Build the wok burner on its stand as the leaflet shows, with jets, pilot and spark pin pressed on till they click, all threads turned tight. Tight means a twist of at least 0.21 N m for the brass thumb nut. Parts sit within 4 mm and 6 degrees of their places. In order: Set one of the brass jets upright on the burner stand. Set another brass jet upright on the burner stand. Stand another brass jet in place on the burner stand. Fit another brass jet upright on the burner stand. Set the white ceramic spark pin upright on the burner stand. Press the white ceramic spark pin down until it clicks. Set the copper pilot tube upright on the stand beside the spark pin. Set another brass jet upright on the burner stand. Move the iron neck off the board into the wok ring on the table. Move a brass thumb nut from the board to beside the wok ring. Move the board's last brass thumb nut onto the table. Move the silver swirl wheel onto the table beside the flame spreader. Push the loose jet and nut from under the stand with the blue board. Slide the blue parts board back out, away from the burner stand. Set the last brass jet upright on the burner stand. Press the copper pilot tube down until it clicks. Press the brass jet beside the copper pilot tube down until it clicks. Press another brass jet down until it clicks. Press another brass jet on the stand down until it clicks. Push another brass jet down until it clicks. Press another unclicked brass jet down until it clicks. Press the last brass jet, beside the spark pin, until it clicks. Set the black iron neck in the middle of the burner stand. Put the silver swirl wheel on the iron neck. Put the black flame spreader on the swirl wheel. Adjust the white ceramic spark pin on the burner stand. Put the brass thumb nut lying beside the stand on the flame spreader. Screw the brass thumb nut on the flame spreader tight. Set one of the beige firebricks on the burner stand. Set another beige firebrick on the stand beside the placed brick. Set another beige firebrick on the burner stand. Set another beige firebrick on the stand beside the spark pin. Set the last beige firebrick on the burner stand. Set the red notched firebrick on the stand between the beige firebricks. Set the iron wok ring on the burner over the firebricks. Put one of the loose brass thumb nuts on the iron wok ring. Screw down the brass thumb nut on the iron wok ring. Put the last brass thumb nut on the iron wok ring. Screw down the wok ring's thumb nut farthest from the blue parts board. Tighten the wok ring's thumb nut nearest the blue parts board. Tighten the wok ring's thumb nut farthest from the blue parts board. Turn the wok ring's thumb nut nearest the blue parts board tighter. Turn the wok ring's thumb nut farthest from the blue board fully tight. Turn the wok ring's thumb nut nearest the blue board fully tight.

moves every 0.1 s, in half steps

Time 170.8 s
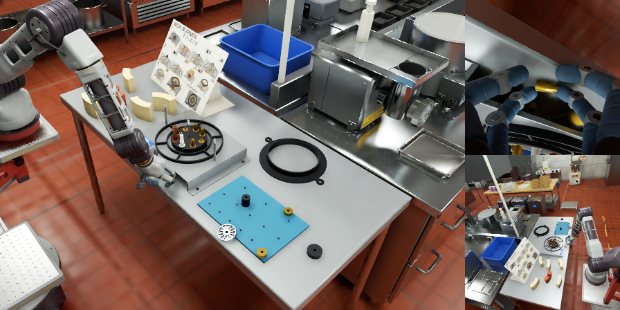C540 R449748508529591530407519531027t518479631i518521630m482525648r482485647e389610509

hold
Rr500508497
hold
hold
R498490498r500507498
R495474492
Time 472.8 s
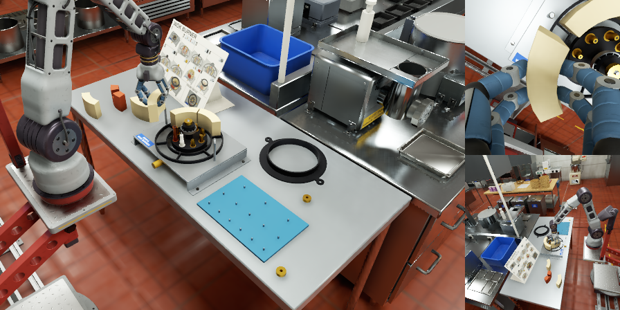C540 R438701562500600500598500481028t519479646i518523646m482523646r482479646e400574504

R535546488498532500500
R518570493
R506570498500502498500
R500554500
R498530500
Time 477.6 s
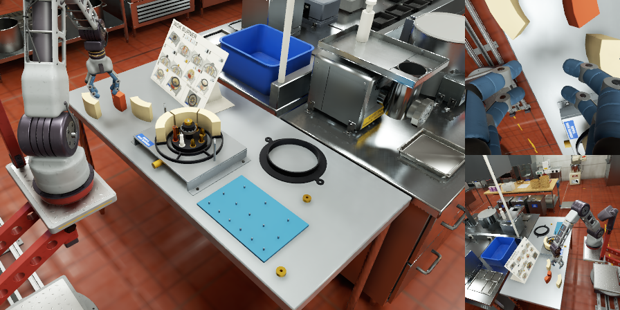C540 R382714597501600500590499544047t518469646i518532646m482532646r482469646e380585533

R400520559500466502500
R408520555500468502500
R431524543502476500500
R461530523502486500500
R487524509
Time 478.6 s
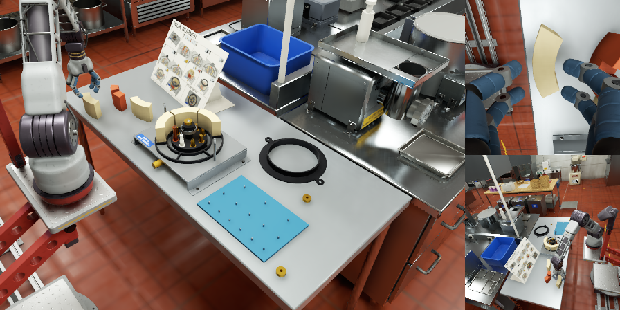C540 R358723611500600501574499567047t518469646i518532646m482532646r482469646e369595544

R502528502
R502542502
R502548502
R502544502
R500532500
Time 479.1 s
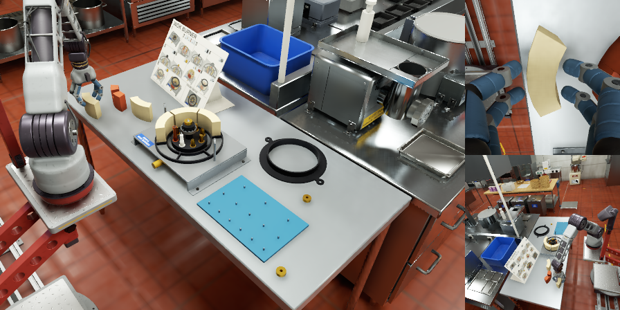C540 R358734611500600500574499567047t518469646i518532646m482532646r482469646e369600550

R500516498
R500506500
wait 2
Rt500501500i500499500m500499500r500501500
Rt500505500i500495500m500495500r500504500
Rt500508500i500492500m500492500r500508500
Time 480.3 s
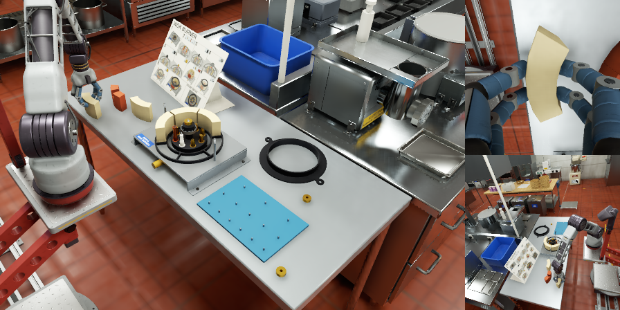C540 R358736611500600501574499567027t518479645i518522645m482522645r482479645e368601551

Rt500539476i500447461m500447461r500551462
Rr500551463
hold
Rm500448462r500550464
hold
R500496500
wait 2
R500480500
R504460498
R521438484500494502500
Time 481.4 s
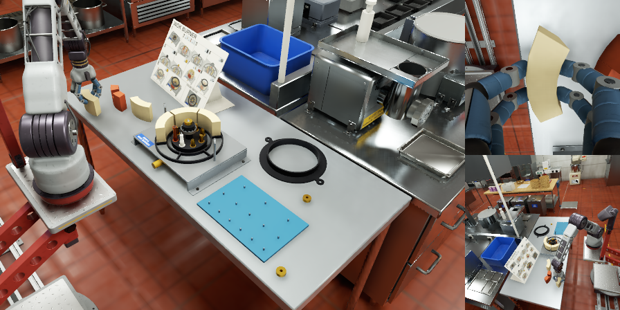C540 R359730611500600501574499568027t519479645i518522645m482522645r482479645e369599549

R544426467498488500500
R571428449500482500500
R586444436500478500500
R595452429500476500500
R593452429500474500500
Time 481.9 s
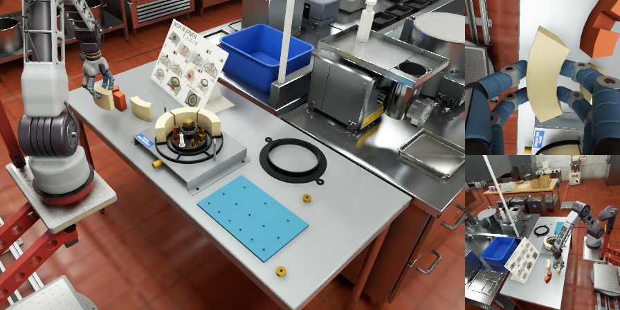C540 R377716597500600501562500579027t519479645i518522645m482522645r482479645e380585532

R595450429500474500500
R597452431500474498500
R600454435500474498500t500537477i500448462
R602456439500474498500
R604460437500474498500
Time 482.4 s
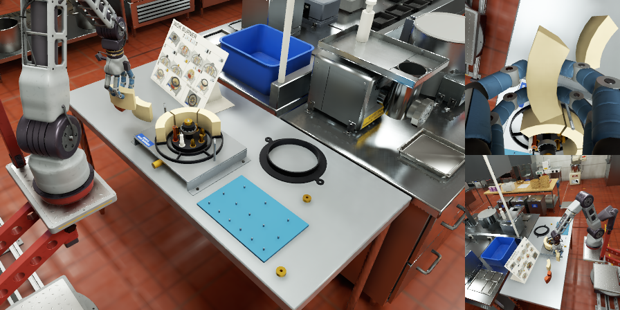C540 R406703578500600502539499592027t519479645i518523645m482522645r482479645e390576513

R604466433500474500500t499538477i500447461m500447461r500551463
R601472427500474500500
R601478423500474498500
R599484419500472498500
R596488417500472498500
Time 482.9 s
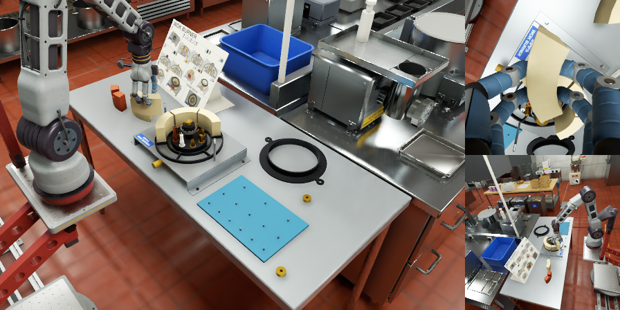C540 R433698558499600502515498599027t518479645i518522645m482522645r482479645e396572499

R594492415500472498500
R596496417500472498500
R601496421500472498500
R603496423500472498500
R603498423500474498500
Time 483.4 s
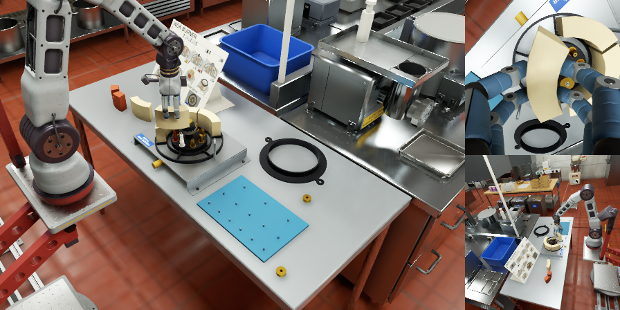C540 R459697537499600503490497599027t518479645i518522645m482522645r482479645e402572492

R599504425500474498500
R580526442500478498500
R555552462498486498500
R531572482498492498500
R512580495
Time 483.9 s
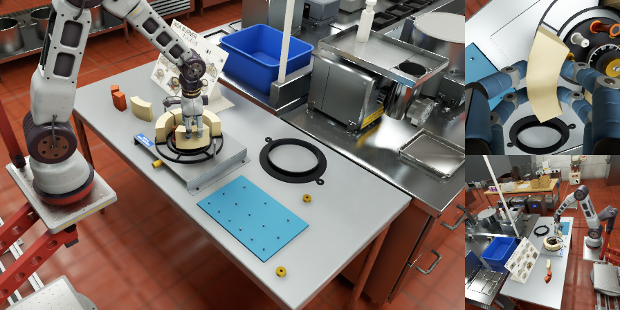C540 R474709525499600503476497597027t518479645i518522645m482522645r482479645e417576493

R500568502
R498546502
R498520502
R500504502
hold
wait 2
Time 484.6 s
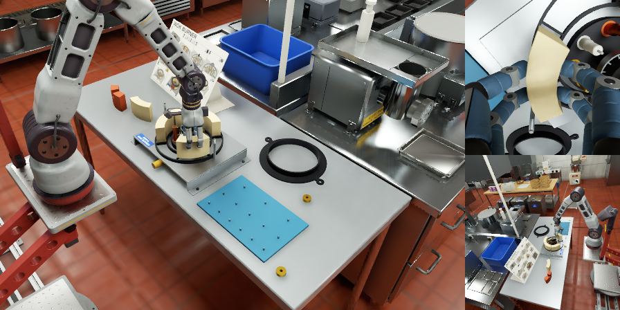C540 R474718526500600502476498597027t518479645i518523645m482522645r482479645e424580498

hold
R500498500
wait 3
R498504504500502500500
R497512508
R499514508
R500514502
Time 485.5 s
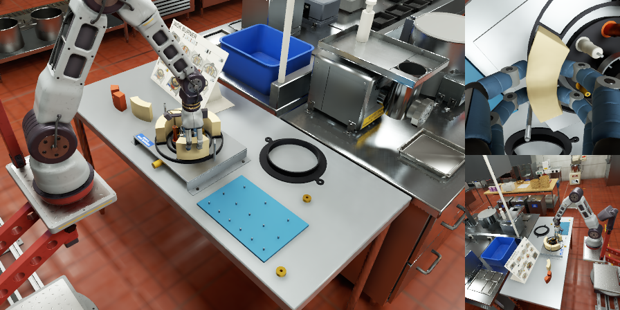C540 R473721527500600502476498597027t518479645i518523645m482522645r482479645e426581499

R500516500
R500516500
R500508500
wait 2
R500502498t500530485i501456474m501456474r501541476
Rt500511496i500483494m500483494r500516494
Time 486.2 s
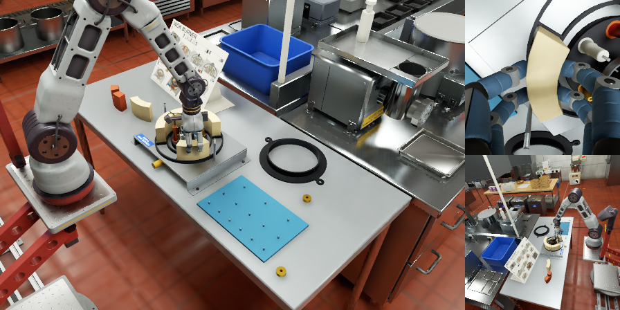C540 R473724527500600502476498597028t518479645i518523645m482523645r482479645e428583501

Rt500499500i500500501m500500501r500500501
hold
Rt500499500i500499500m500499500r500499500
R500504500t500499500i500499499m500499499
Rt500497500i500501499m500501499r500498499
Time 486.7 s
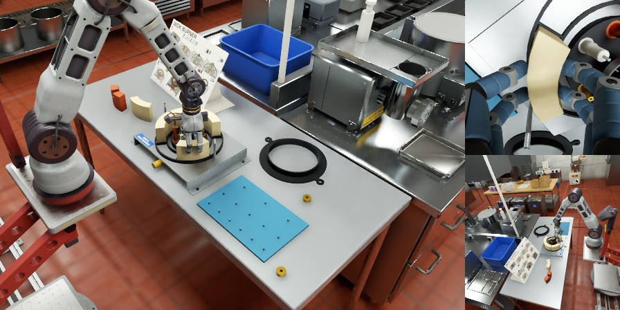C540 R473724527500600502476498597033t519477645i518526646m482526646r482477646e428583501

Rt500493500i500505499m500505499r500493500
Rt500492501i500506500m500506500r500491501
Rt500495501r500493501
Ri500502501m500502501r500497501
hold
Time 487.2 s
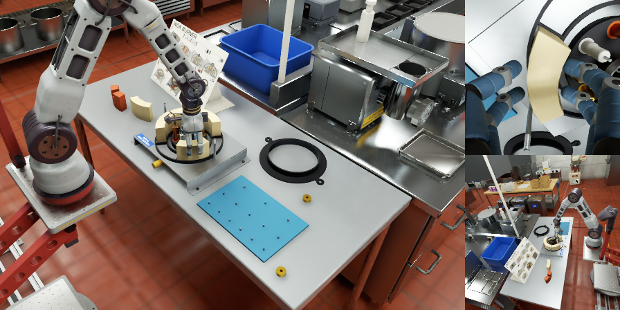C540 R473724527500600502476498597047t519469646i518531646m482531646r482469646e429583501

R500496500
R500482500
R500462500
R496432504500502500500
R489412515500504500500
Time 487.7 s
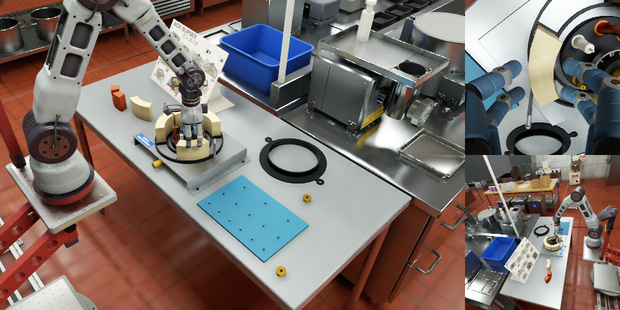C540 R473713528500600502478498597046t519469646i518531647m482531647r482469647e423579498

R463436549498514500500
R438476585498526500500
R423496602498532502500
R421498602500532502500
R421502604500532502500
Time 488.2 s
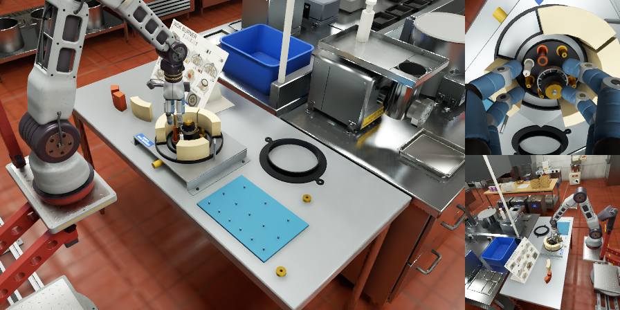C540 R456707550500600501502499600046t519469646i518531647m482531647r482469647e411576503

R421502604500532500500
R421502604500532500500
R421502602500532502500
R421502602500532502500
R421500604502532502500
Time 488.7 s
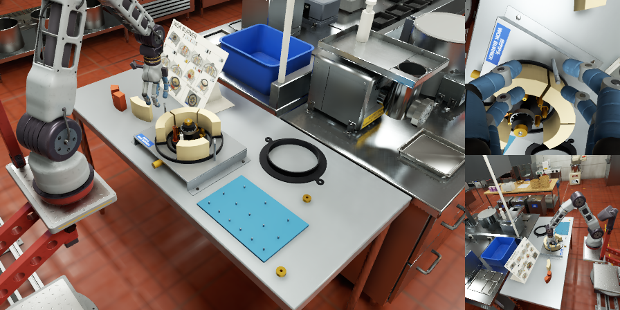C540 R434707578501600500531500595046t519469646i518531647m482531647r482469647e404579516

R423500604502532502500
R423502602500532502500
R423504602500532500500
R426510595500532500500
R447544568500522502500
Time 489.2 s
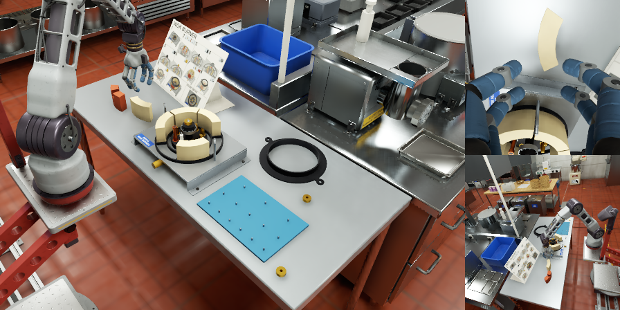C540 R414709604500600500557500582046t519469646i518531647m482531647r482469647e397586532

R470578536502512502500
R489576515
R496550502
R502524500500500500500
hold
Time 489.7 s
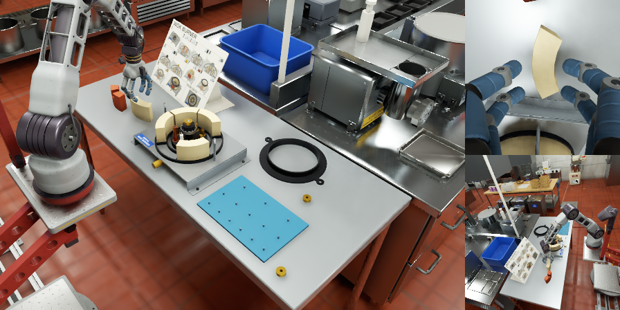C540 R412723607500600500560500580046t519469646i518531647m482531647r482469647e397594542

hold
R500500498
R500502500
R500514500
R502528500
R502540500500502500500
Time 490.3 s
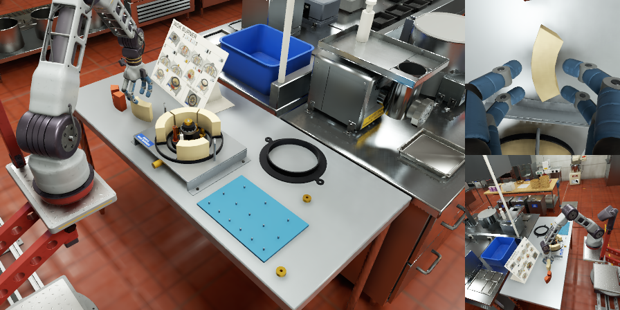C540 R412726607500600500559500580046t519469646i518531647m482531647r482469647e398595544

R502546500
R502542500
R500532500
R500516500
R500506500
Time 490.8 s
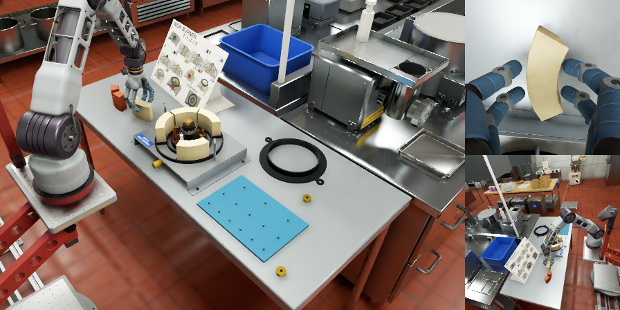C540 R412735607500600500560500580046t519469646i518531647m482531647r482469647e399600549

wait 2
Rt500501500i500498500m500498500r500502500
Rt500505500i500495500m500495500r500505500
Rt500508500i500491500m500491500r500509500
Rt500510500i500495500m500495500r500505500
Rt500504500i500495500m500495500r500505500
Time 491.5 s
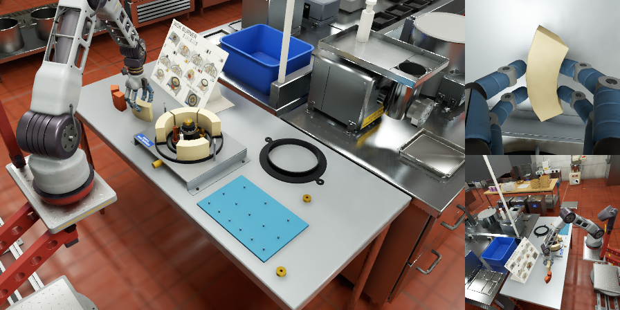C540 R413735607500600500560500580033t519476646i518525647m482526647r482476647e399600549

Rt499500500i500498500m500497500r500502500
Rt500517493i500472489m500472489r500526489
Rt500534482i500452471m500452471r500546472
Rt500541474i500445458m500445458r500554459
Rt500536480i500451467m500451467r500548468
Rt500530485i500458476m500458476r500541476
Rt500527488i500461479m500460479r500538480
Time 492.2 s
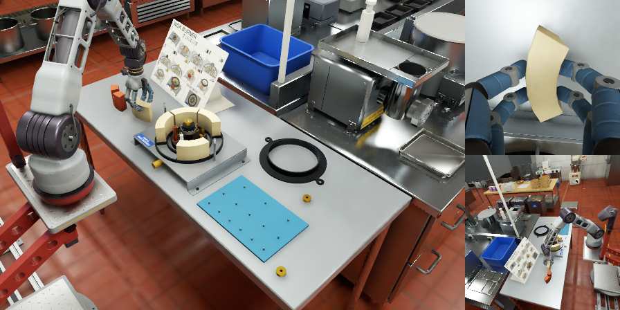C540 R413735607500600500560500580028t519478645i518522646m482523646r482479646e399600549

hold
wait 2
R500482500
R502460500
R508428493500494500500t499529486i500459477m500459477r500540478
R517400489500488500500t499532484i500455473m500455473r500544474
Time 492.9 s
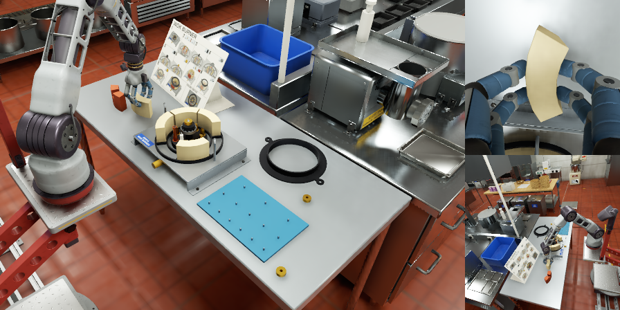C540 R413728606500600500559500581028t519478645i518522646m482523646r482479646e398596545

R531386478502480500500t500535481i500451468m500451468r500547469
R542386471500472500500t500537479i500450465m500449465r500549466
R553392460500464500500t500536479m500450466r500549467
R565402453500458500500i500450466
R578426440500448500500
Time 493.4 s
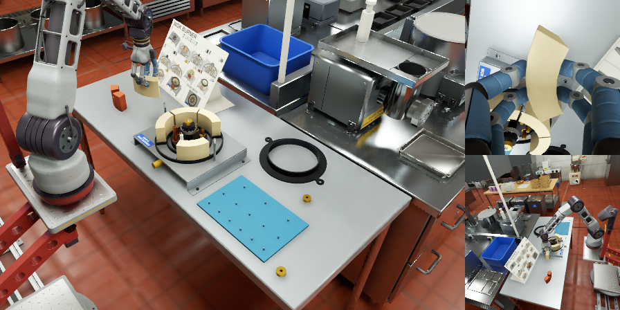C540 R425700597500600501534499594027t519479645i518522646m482523646r482479645e399583525

R587452432500440500500
R595476425500436500500t499536479i500449465m500449465r500549466
R599492423500432500500
R601498423500430500500
R601498423500430498500
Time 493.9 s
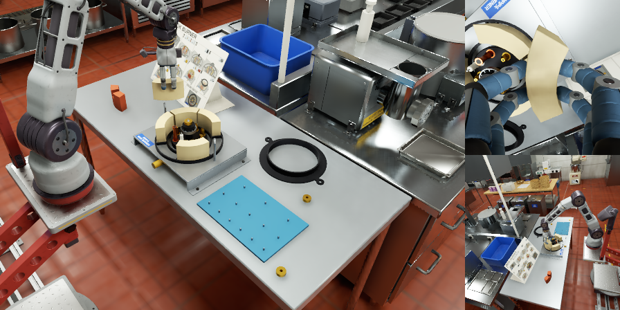C540 R451694578499600501475499597027t518479645i518522646m482523646r482479645e407579513

R601498423500432498500
R601498423500432500500
R603498423500430500500
R603500425500430498500
R599508425500432498500
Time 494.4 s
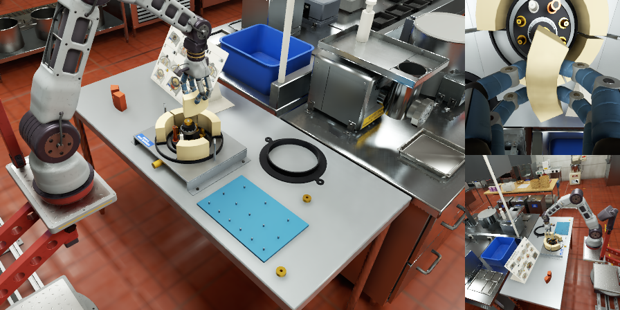C540 R478694557499600501423499563027t518479645i518522646m482523646r482479645e419580506

R593520427500436498500
R572542443500450500500
R546564465500466500500
R519580485500482498500
R504580496
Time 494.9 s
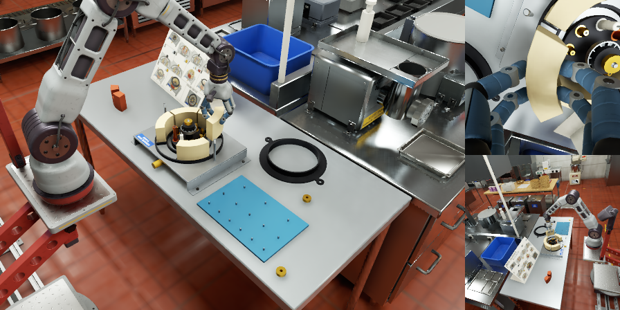C540 R494707545499600500404499528027t518479645i518522646m482523646r482479645e432587506

R496566502
R496544502
R498520500
R500504500
hold
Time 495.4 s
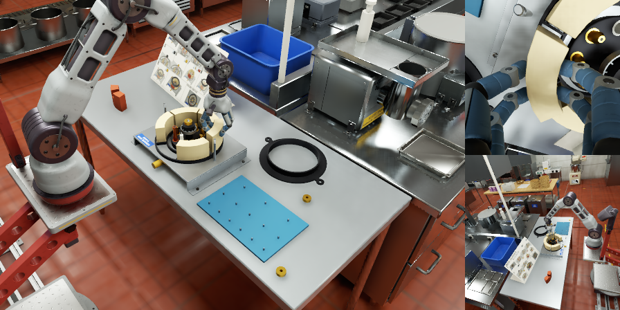C540 R494718545499600500404499528027t518479645i518522646m482523646r482479645e437591509

hold
R494502502502502500500
R488508503
R490510503
R496512500
R500516500
